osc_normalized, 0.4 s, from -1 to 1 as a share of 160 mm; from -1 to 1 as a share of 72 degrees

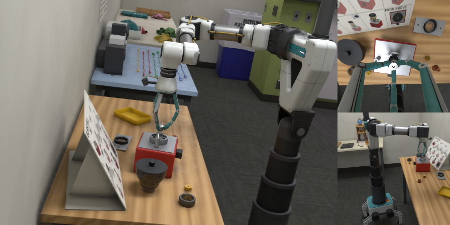R 520 -75 174, 0 0 -100, -65 -76 0, 19, tips 0 -16 198, 14 7 199, -14 8 199. Base. Camera 923 1397 772, -26 -91 -33, -96 23 14

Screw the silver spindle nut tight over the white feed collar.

[-0.001, 0.002, -0.001, 0.000, 0.001, -0.695, 0.95, 0.000, 0.000, 0.000, 0.000, 0.000, 0.000, -0.006, -0.010, -0.001, 0.000, 0.000, 0.000]
